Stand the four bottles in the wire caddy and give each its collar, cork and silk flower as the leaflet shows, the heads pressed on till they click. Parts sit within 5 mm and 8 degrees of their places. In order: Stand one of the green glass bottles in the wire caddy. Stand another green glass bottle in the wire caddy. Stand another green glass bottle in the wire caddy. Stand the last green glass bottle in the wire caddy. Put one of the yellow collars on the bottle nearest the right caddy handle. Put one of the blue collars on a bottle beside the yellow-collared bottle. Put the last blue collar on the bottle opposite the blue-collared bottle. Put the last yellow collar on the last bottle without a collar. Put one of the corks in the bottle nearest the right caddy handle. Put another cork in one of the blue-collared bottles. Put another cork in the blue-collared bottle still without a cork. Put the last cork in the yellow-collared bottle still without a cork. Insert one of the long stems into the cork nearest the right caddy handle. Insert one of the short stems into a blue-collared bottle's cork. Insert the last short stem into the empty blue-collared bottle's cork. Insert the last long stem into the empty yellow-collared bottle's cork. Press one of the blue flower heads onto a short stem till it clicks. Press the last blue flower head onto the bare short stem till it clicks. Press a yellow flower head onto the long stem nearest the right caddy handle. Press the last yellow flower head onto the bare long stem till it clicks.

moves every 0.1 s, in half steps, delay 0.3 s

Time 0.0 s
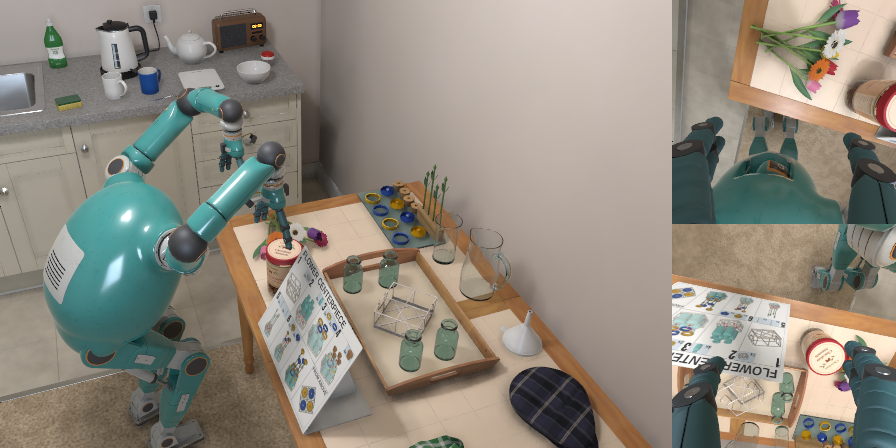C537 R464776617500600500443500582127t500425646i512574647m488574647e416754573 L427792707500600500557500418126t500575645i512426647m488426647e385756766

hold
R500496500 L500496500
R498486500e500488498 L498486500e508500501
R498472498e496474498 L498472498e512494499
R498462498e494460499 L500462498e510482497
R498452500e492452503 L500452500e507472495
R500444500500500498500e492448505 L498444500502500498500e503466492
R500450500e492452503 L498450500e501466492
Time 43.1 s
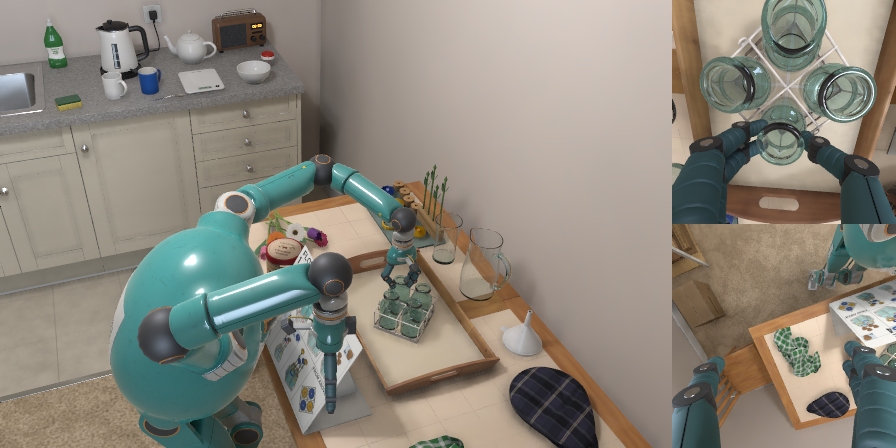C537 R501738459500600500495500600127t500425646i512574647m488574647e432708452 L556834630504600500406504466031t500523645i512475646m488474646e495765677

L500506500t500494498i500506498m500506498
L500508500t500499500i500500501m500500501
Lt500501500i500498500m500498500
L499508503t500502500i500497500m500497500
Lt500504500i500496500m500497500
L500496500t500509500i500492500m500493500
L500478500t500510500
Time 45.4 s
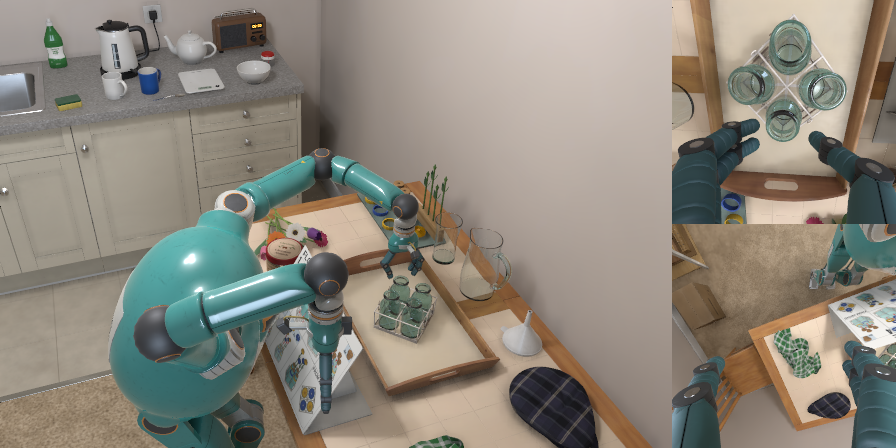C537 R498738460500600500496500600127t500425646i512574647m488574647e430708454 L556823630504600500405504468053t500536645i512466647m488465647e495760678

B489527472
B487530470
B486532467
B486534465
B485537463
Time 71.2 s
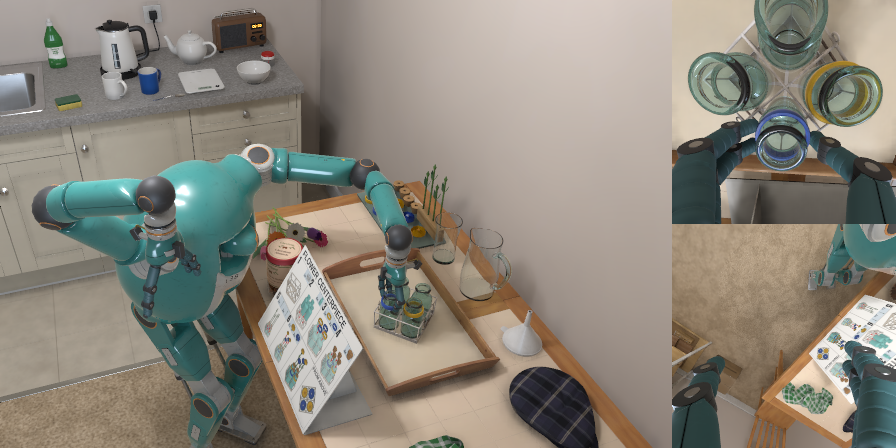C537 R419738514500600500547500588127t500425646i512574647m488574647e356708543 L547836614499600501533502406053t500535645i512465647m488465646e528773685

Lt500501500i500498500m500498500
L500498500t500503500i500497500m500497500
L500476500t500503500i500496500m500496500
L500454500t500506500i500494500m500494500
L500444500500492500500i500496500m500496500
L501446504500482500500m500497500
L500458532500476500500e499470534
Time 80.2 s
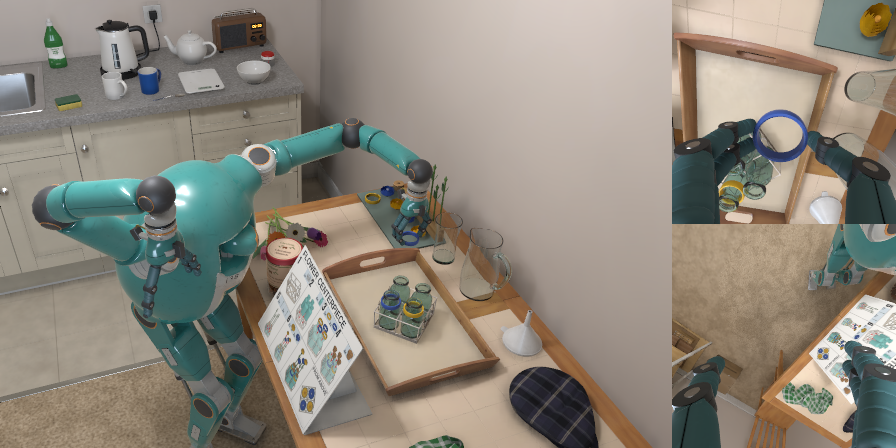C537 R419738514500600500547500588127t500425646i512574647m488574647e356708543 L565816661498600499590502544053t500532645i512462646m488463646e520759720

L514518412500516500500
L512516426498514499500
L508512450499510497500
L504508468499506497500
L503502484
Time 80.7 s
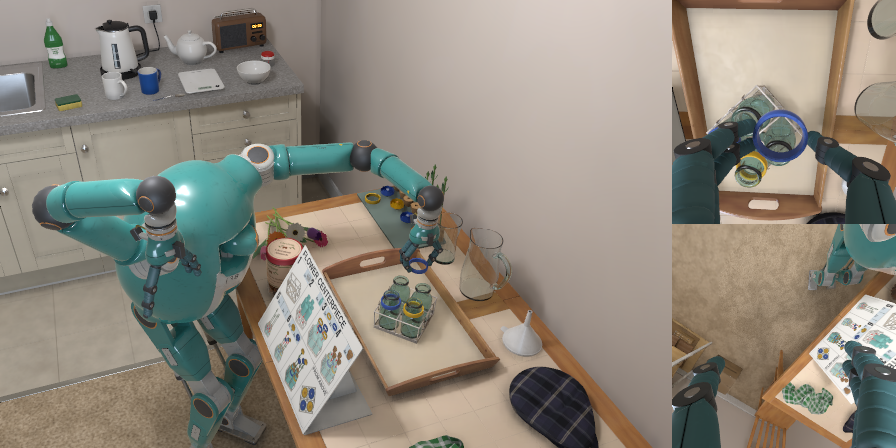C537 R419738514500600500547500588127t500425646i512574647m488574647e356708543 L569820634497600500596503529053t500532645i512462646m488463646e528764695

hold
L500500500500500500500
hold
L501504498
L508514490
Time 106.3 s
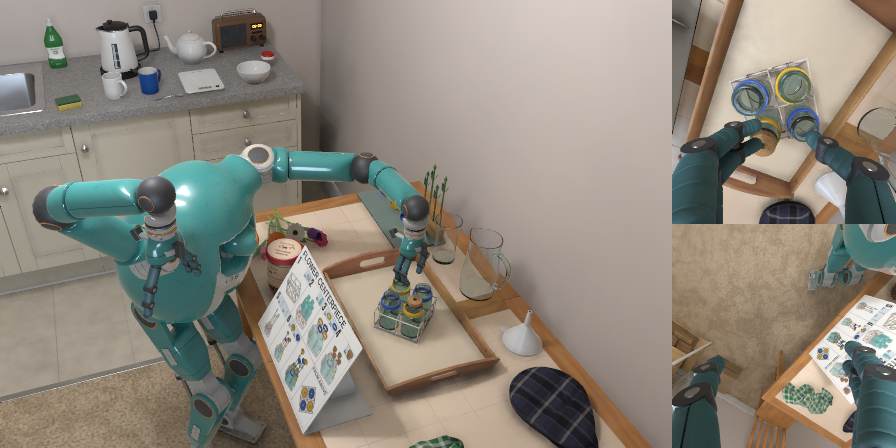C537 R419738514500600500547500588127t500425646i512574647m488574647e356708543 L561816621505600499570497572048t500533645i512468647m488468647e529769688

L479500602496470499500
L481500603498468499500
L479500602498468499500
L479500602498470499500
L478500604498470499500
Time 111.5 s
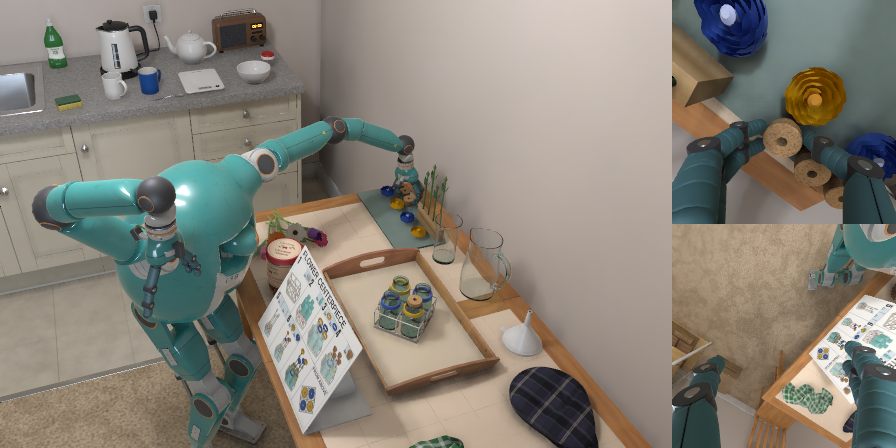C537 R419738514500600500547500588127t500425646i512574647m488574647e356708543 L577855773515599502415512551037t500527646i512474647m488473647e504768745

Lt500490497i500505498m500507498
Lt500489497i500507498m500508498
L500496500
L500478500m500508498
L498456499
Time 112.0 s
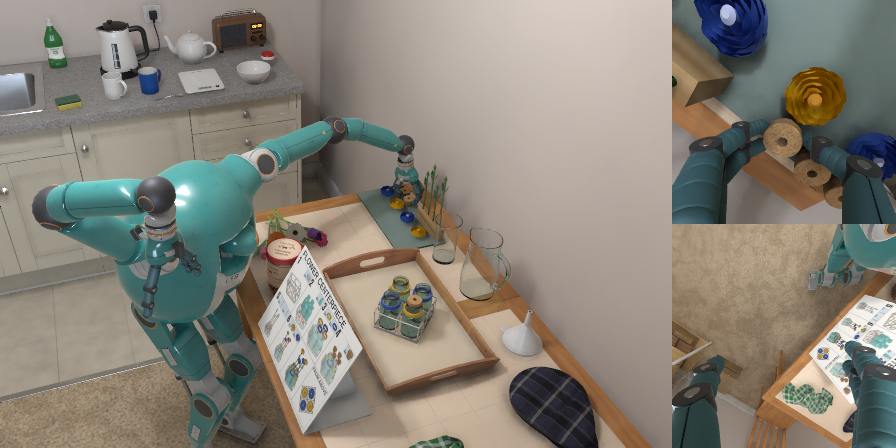C537 R419738514500600500547500588127t500425646i512574647m488574647e356708543 L577855773515599502415512551034t500526645i512475646m488475646e504768745

L491440489500504500500
L482432473500512500500
L470428456500518500500
L464428444498524499500
L459426438498526499500
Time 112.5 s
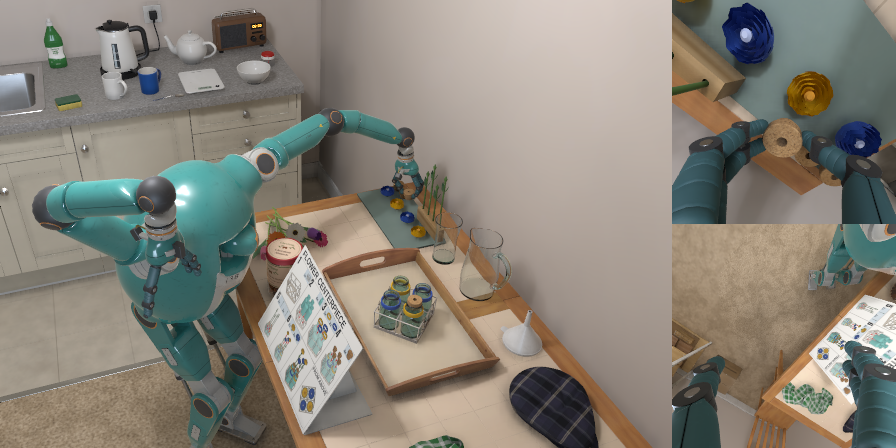C537 R419738514500600500547500588127t500425646i512574647m488574647e356708543 L576845771516599502416512553034t500526645i512475646m488475646e501762747

L460426436499526502500
L460428436499526502500
L460428436497526501500
L461430434497526501500
L463432429499528502500
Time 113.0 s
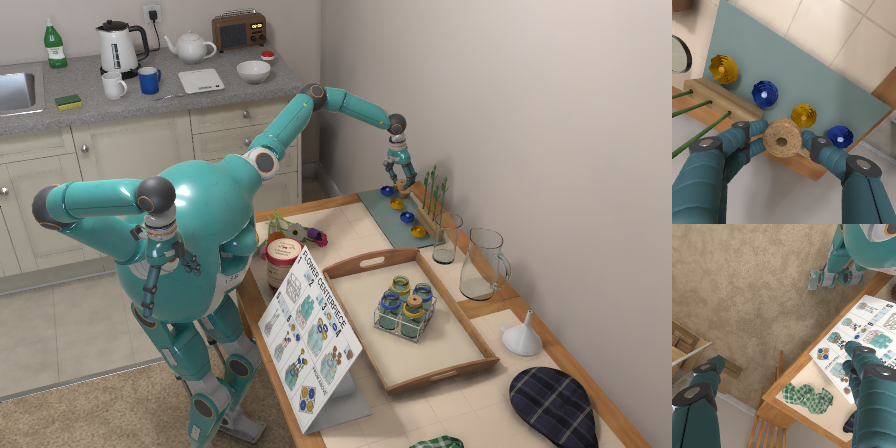C537 R419738514500600500547500588127t500425646i512574647m488574647e356708543 L566825755516599499430512571034t500526645i512475646m488475646e487743753

L470440420499528502500e471484505
L476450412497528501500
L482464408497530501500
L487474405499534502500
L496484398500534500500
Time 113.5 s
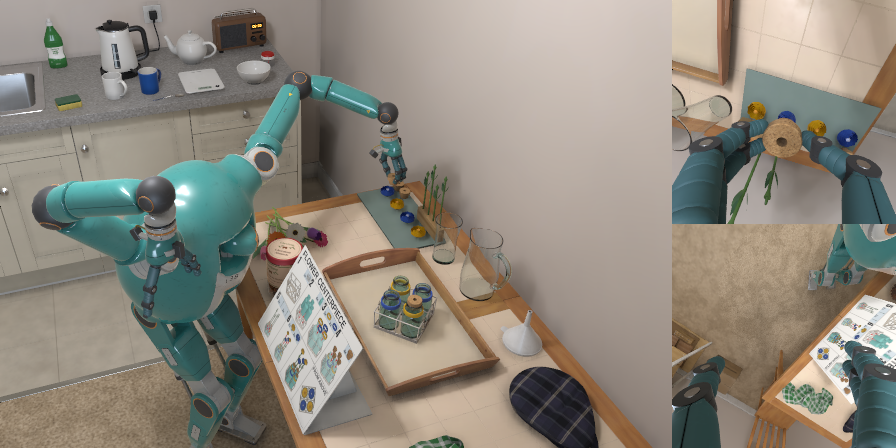C537 R419738514500600500547500588127t500425646i512574647m488574647e356708543 L556807735515599494450513586034t500526645i512475646m488475646e476733754

L500492397498532499500
L505498396497532501500
L505500396497532501500
L506502394498530499500
L507500397500530500500
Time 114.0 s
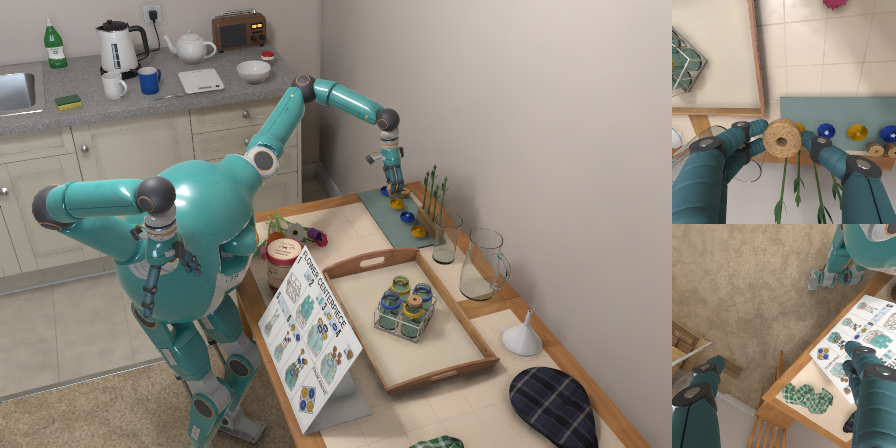C537 R419738514500600500547500588127t500425646i512574647m488574647e356708543 L554802709513599490478513597034t500526645i512475646m488475646e480735753

L505500396500530500500
L506500394498530499500e570544454
L505502396498532499500
L502504398500534500500
L502508399500534500500
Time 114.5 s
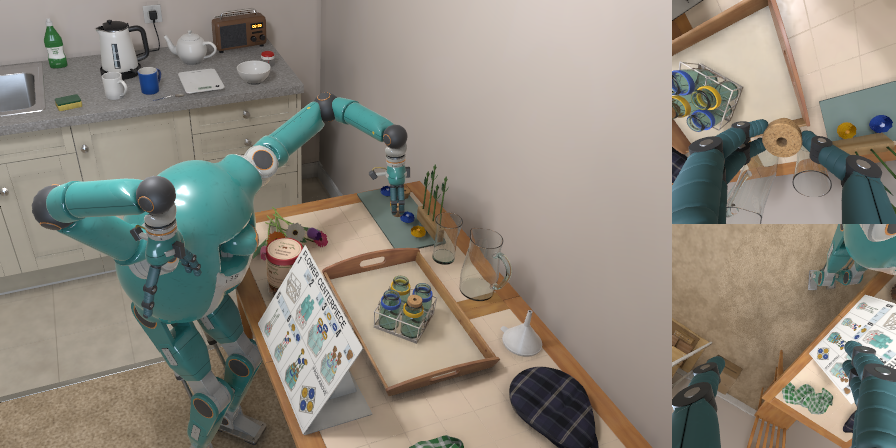C537 R419738514500600500547500588127t500425646i512574647m488574647e356708543 L555801680509599486507514599034t500526645i512475646m488475646e498748746

L499512401498534499500
L495518401498532499500
L493522401498532499500
L491526400498532499500
L488530401500534500500
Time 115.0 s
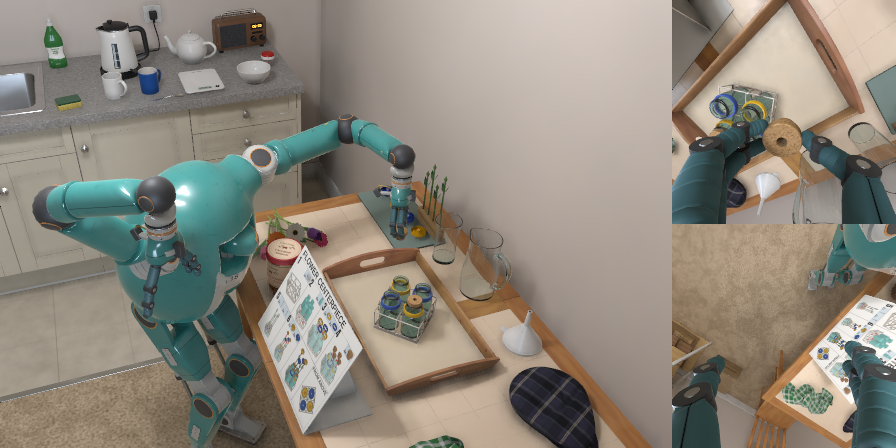C537 R419738514500600500547500588127t500425646i512574647m488574647e356708543 L555803652504598483537514592034t500526645i512475646m488475646e516758729

L485532405500536500500
L485534406498536499500
L489530420498530499500
L492524436498524499500
L492516455498518499500
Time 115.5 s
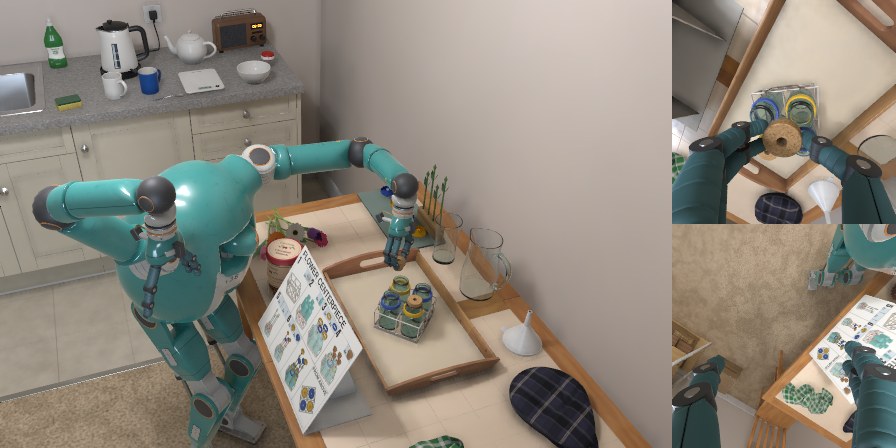C537 R419738514500600500547500588127t500425646i512574647m488574647e356708543 L551811625498598482564515575034t500526645i512475646m488475646e526766707

L495512471501510498500
L498506487501504498500
L499502496
hold
hold
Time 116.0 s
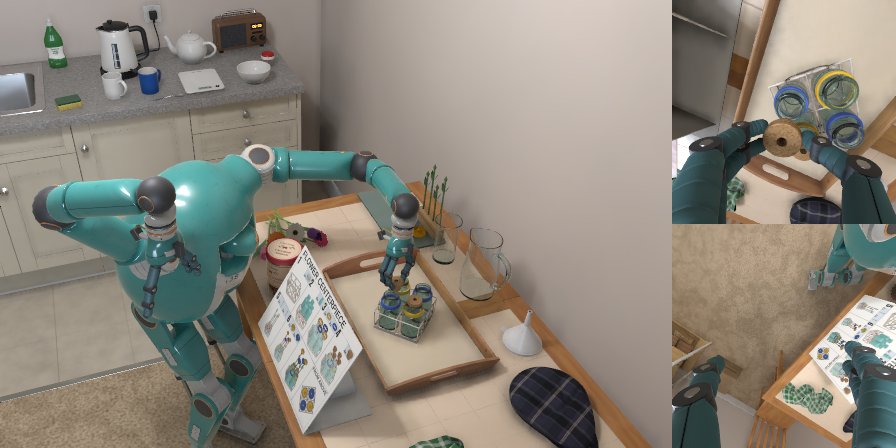C537 R419738514500600500547500588127t500425646i512574647m488574647e356708543 L549816612496598483577514563034t500526645i512475646m488475646e528771693

L495514509499500502500
L490526518
L492532516
L494530511
L496528505
L499526502
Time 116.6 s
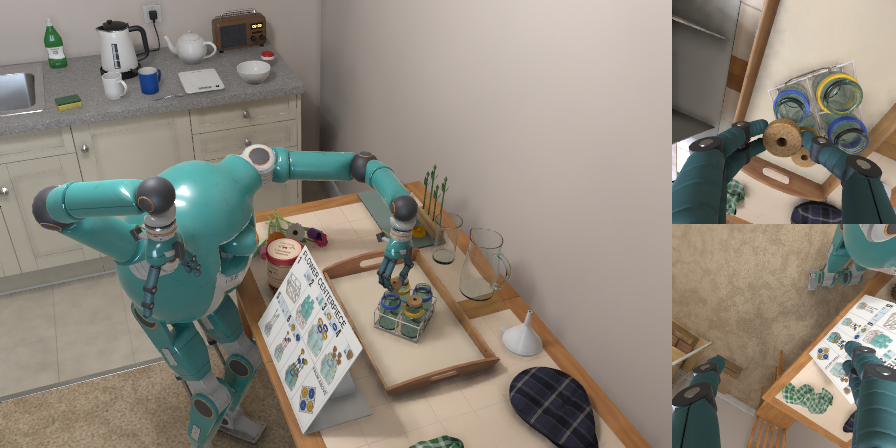C537 R419738514500600500547500588127t500425646i512574647m488574647e356708543 L548819613495598482577515563034t500526645i512475646m488475646e528772695

L500524500
L500520500
L500512500
hold
hold
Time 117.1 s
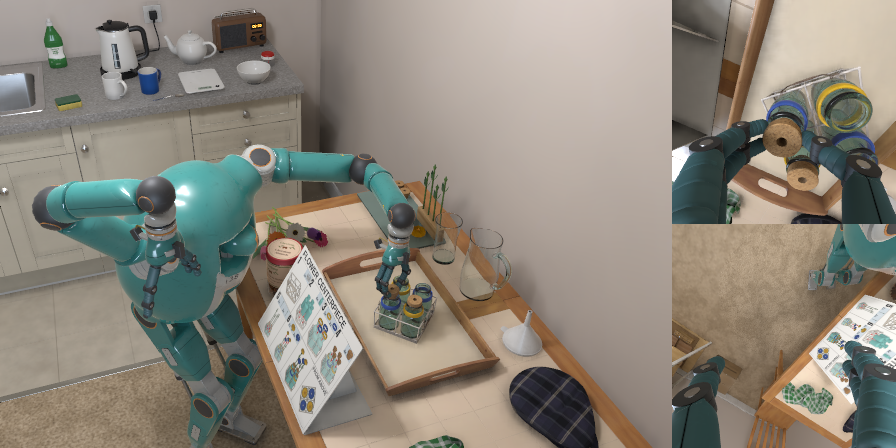C537 R419738514500600500547500588127t500425646i512574647m488574647e356708543 L547827615495598482577515563034t500526645i512475646m488475646e527776697

Lt500495499i500504499m500504499
L500504500t500501500i500501500m500501500
Lt500502500i500498500m500498500
L500500500t500503500i500497500m500497500
L499478504t500504500i500496500m500496500e501482503
L500458513t500505500i500495500m500495500
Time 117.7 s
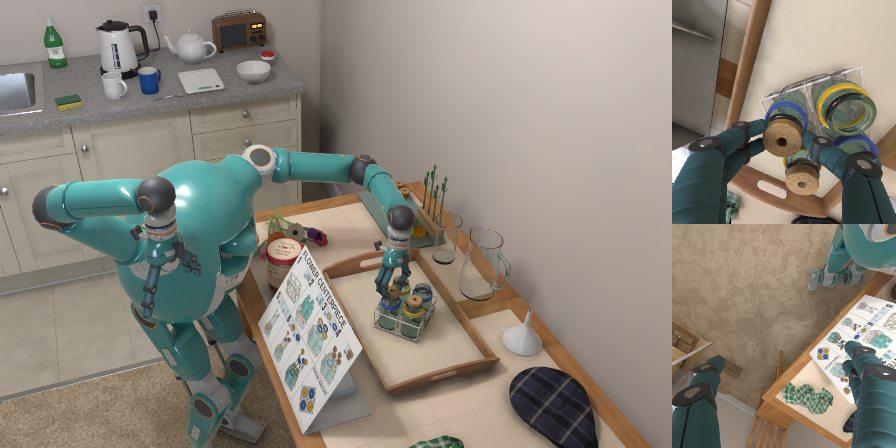C537 R419738514500600500547500588127t500425646i512574647m488574647e356708543 L547828615496598482577515562035t500527645i512475646m488474647e527776697

L508456547501496498500m500497500
L513472582503494497500m500498500
L515480602504492495500
L515486608503490497500
L515488606501492496500
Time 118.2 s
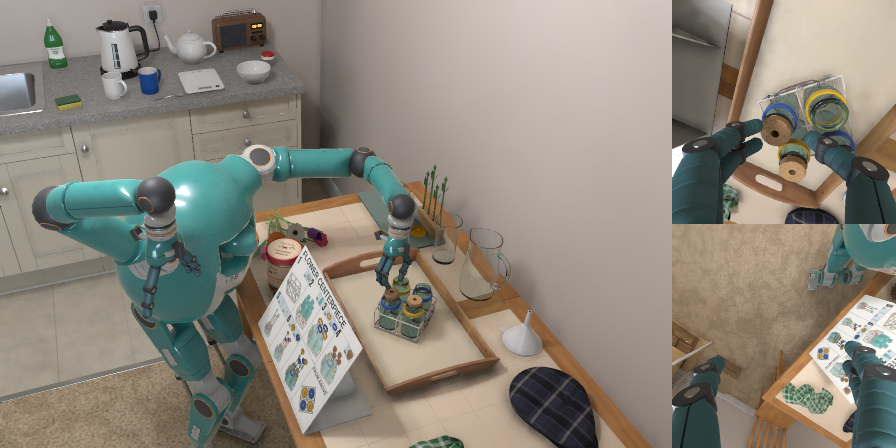C537 R419738514500600500547500588127t500425646i512574647m488574647e356708543 L548821622497598482576514564046t500532645i512469647m488469647e527772701

L517488607503492497500
L517490607503492497500
L517492609503492497500
L515494606504492495500
L515496608504492495500
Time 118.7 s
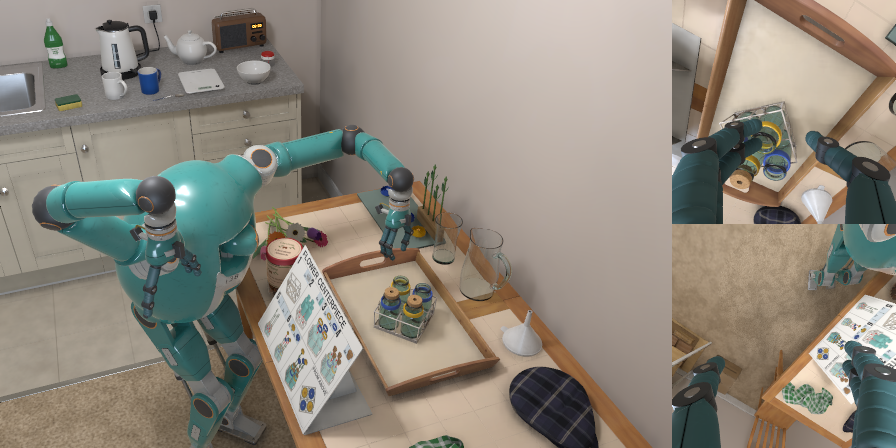C537 R419738514500600500547500588127t500425646i512574647m488574647e356708543 L553817651502599485571509570047t500533645i512468647m488468647e519765724

L517496609503492497500
L517498609501492496500
L517500609501492496500
L517500607503492497500
L517500607504492495500
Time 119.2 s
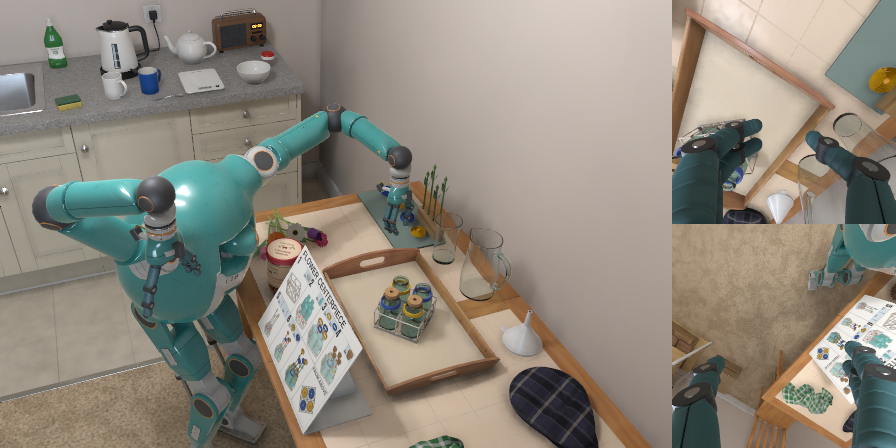C537 R419738514500600500547500588127t500425646i512574647m488574647e356708543 L558816680507599488566505575047t500533645i512468647m488468647e505756742

L517500609504494495500
L515500608503494497500
L515500608503492497500
L515504606503492497500
L517508609504492495500
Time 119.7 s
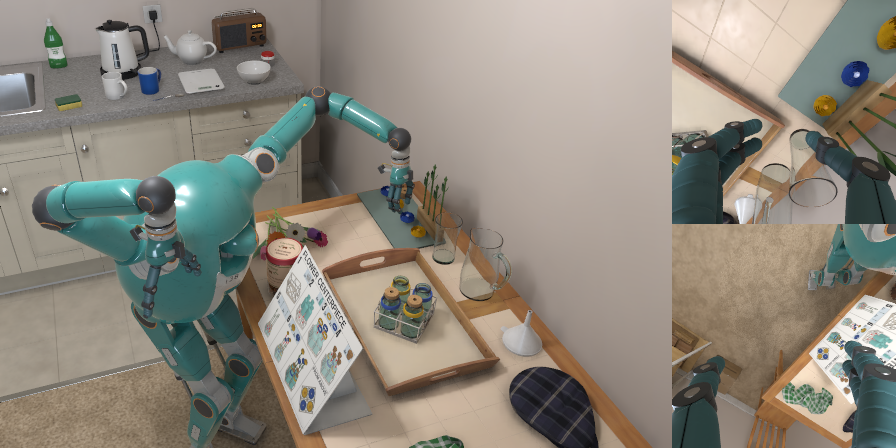C537 R419738514500600500547500588127t500425646i512574647m488574647e356708543 L563816710512599491560500580047t500533645i512468647m488468647e492744750

L517514607502492494500
L516520604502492494500
L516530604503492497500
L517536602503492497500
L516544598504492495500
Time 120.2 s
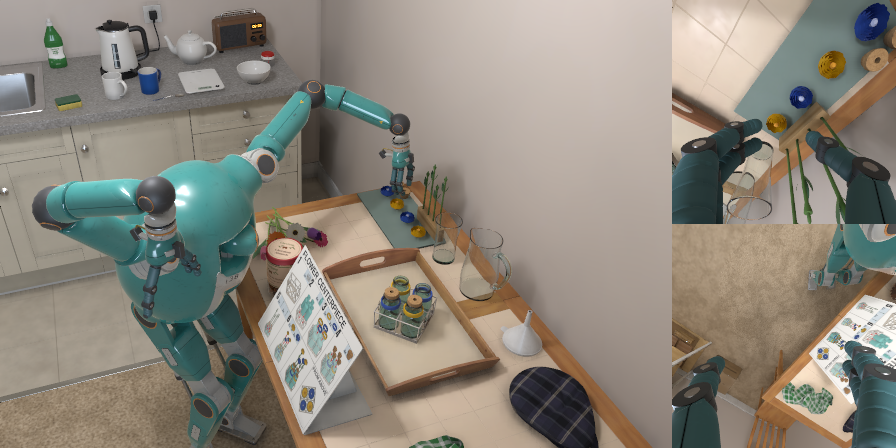C537 R419738514500600500547500588127t500425646i512574647m488574647e356708543 L567818739516599493554497584047t500533645i512468646m488468647e486739751

L515548595504492495500
L513550593504492495500
L512550590504492495500
L511546580503494497500
L510538566503494497500
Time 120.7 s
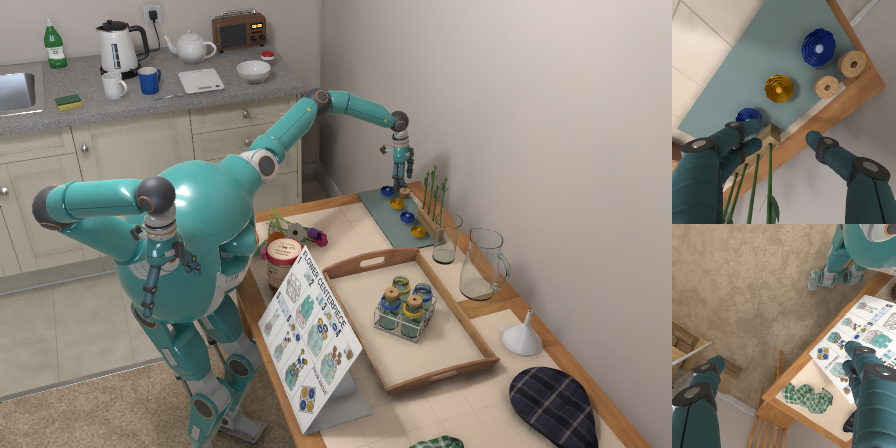C537 R419738514500600500547500588127t500425646i512574647m488574647e356708543 L572830767520598497548493588047t500533645i512468646m488468647e490746752

L508528547
L504518531
L503508516503498499500
hold
hold
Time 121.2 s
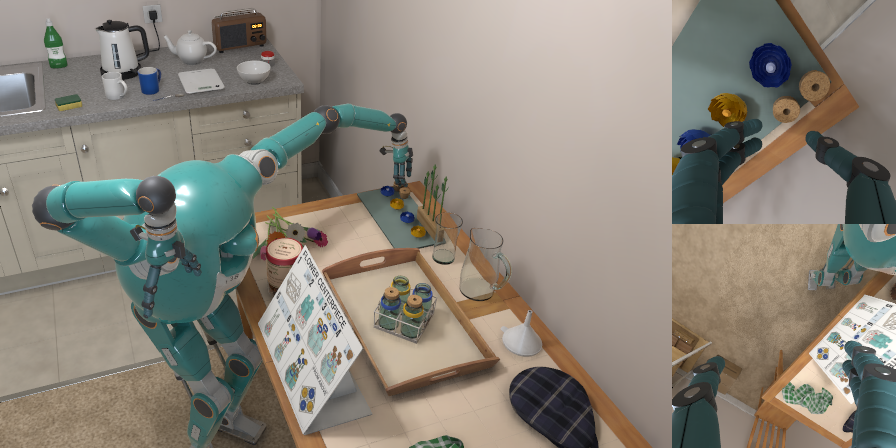C537 R419738514500600500547500588127t500425646i512574647m488574647e356708543 L574840785522598500543490590047t500533645i512468647m488468647e497761750

hold
L500520500e508506494
L500540500498500499500
L501552498
L498552499
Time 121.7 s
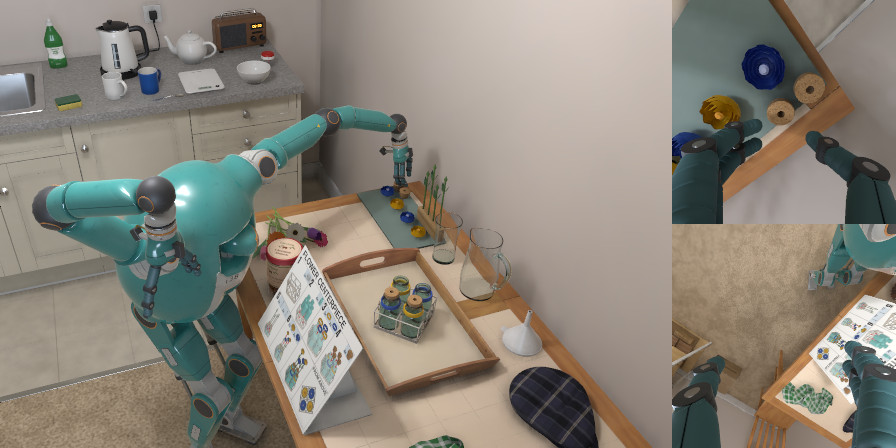C537 R419738514500600500547500588127t500425646i512574647m488574647e356708543 L574841786523597501542489590047t500533645i512468647m488468647e498763750

L500540500
L502526501
L500514500
hold
hold
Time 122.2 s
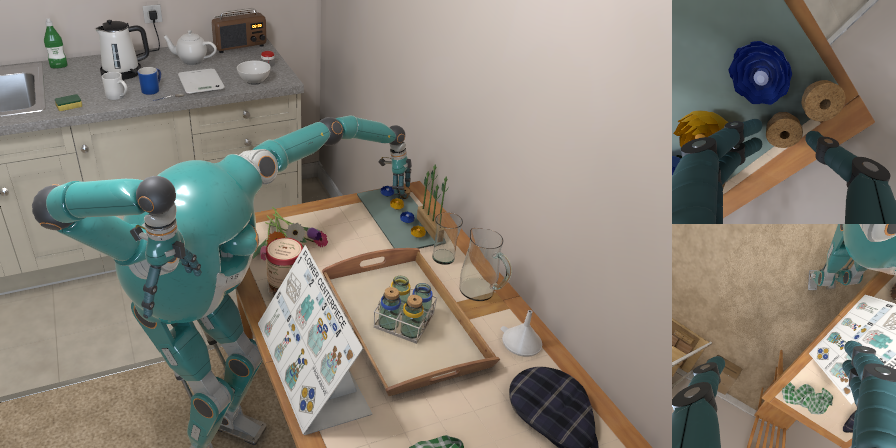C537 R419738514500600500547500588127t500425646i512574647m488574647e356708543 L574853786523597500542490590047t500533645i512468647m488468647e501771748

hold
Lt500496500i500505500m500505500
hold
Lt500496500i500505500m500505500
Lt500496500i500505500m500505500
Lt500496500i500505500m500505500
Lt500501500i500500501m500505500
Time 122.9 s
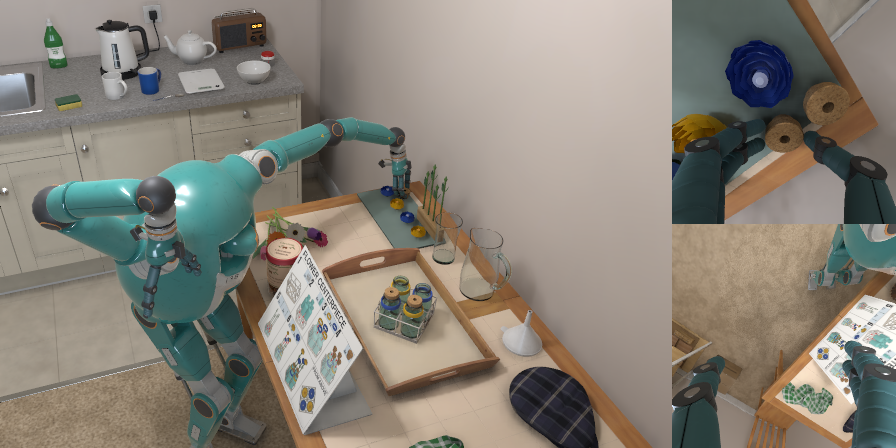C537 R419738514500600500547500588127t500425646i512574647m488574647e356708543 L574854786523597500542490590040t500529645i512472646m488472647e501772748

Lt500498500i500501500m500501500
Lt500494499i500504499m500503499
Lt500490497i500507498m500505498
Lt500493498i500505498m500505498
L500488500t500492498i500506498m500506498
L500466500
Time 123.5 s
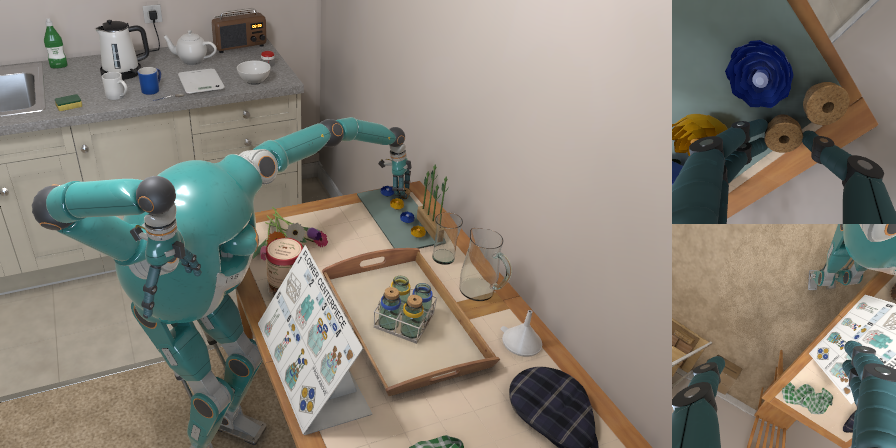C537 R419738514500600500547500588127t500425646i512574647m488574647e356708543 L574854786523597500542490590035t500527646i512475647m488475647e501772748

L501446490i500507499
L499434470
L499430451m500507499
L499430434t500492498
L501430422500502500500i500507498
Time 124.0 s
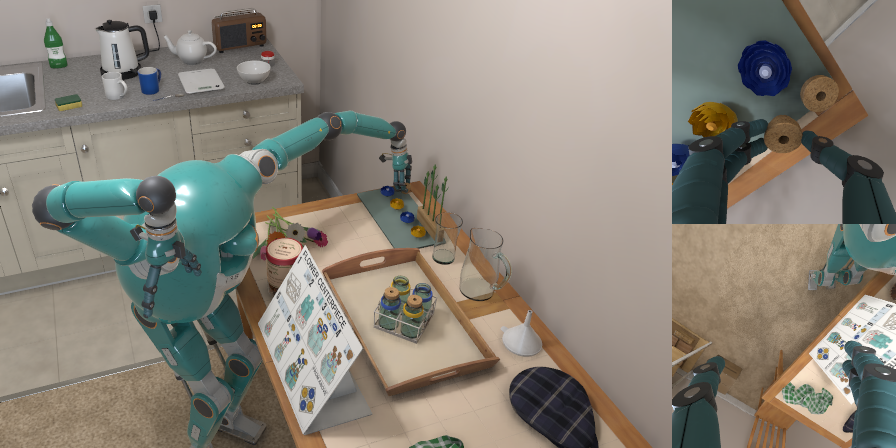C537 R419738514500600500547500588127t500425646i512574647m488574647e356708543 L574846784523597500542490590034t500527645i512475647m488476646e500766749

L501430420t500491498m500507498
L500432418497502501500
L499434420t500490498i500508498m500508498
L501440416t500490497
L500448411
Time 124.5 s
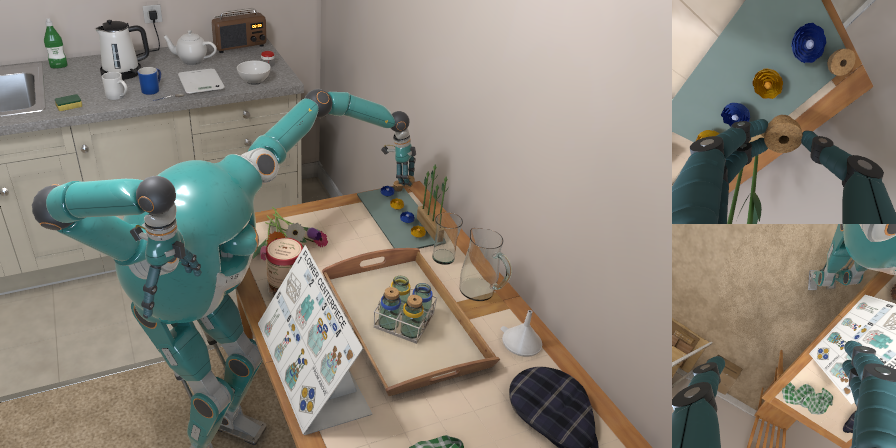C537 R419738514500600500547500588127t500425646i512574647m488574647e356708543 L574827765523597501543489590034t500527645i512475647m488476647e491747751

L500456405499502502500
L501464403
L502476399498502499500
L502484398498502499500
L501492395
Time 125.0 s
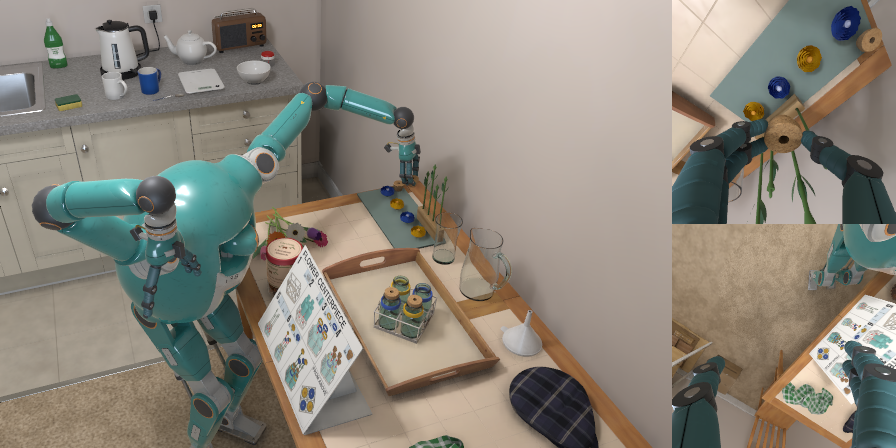C537 R419738514500600500547500588127t500425646i512574647m488574647e356708543 L574812741523597500544490589034t500526645i512475647m488476647e488741751

L499498394499502502500
L501500395
L500502397498502499500
L501502395498502499500e546528469
L501500395e551532462
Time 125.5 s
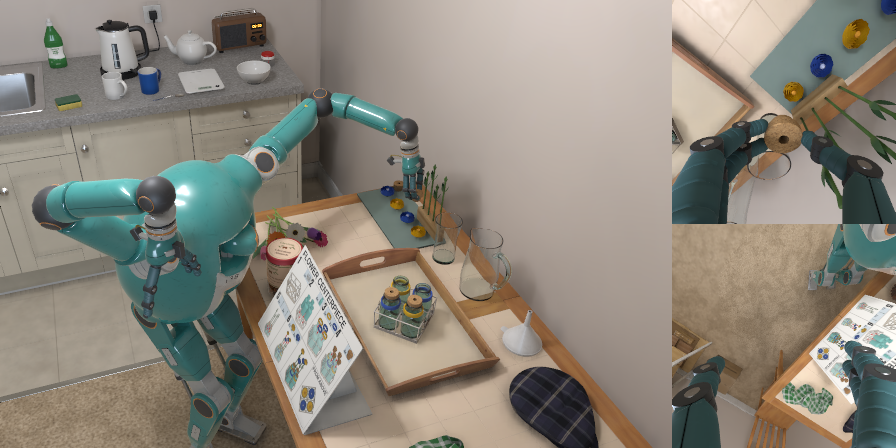C537 R419738514500600500547500588127t500425646i512574647m488574647e356708543 L574809712522597499546491588034t500526645i512475647m488476647e494746749

L502498393499502502500e553534454
L500504397499502502500
L501502397498502499500
L499506394
L501506395500502500500
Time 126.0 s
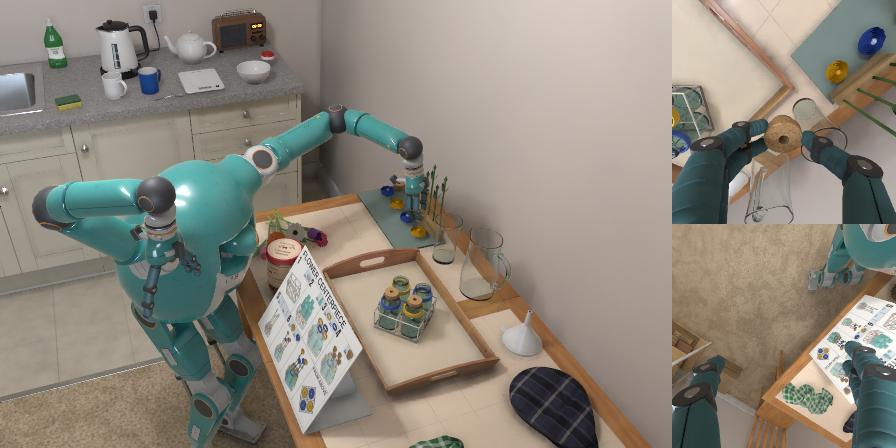C537 R419738514500600500547500588127t500425646i512574647m488574647e356708543 L574808684522598498547492588034t500526645i512475647m488476647e507755740

L501510395500502500500
L501514395
L500516397498502499500
L500516399
L499516401500502500500
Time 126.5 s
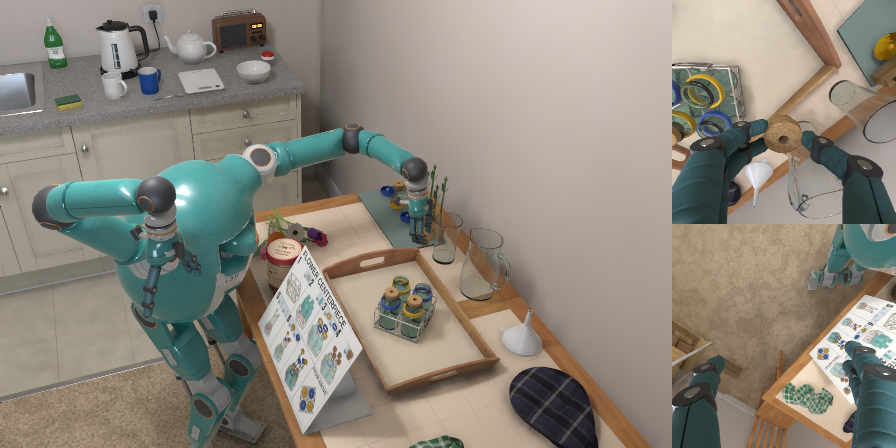C537 R419738514500600500547500588127t500425646i512574647m488574647e356707543 L574810655522598497548492587034t500526645i512475647m488476647e520763722

L499516409
L501514420498502499500
L501512439
L499508460
L499504477
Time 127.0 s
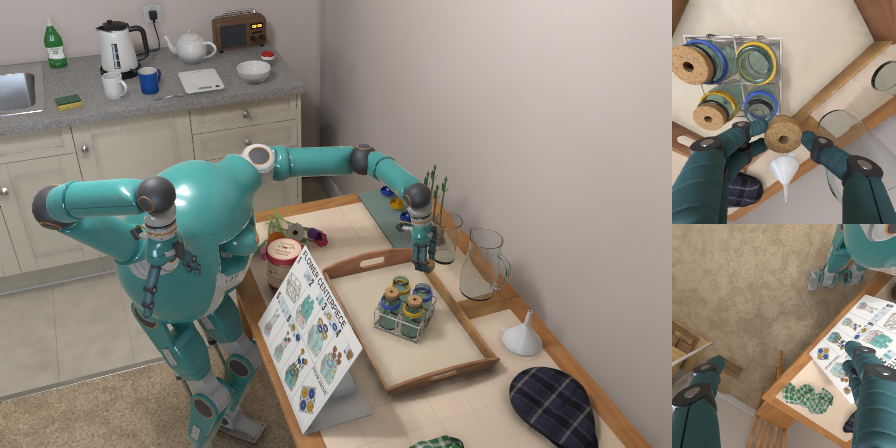C537 R419738514500600500547500588127t500425646i512574647m488574647e356707543 L574815629521598496550493586034t500526645i512475647m488476647e527768699

hold
hold
hold
L492514506
L486526510502500501500
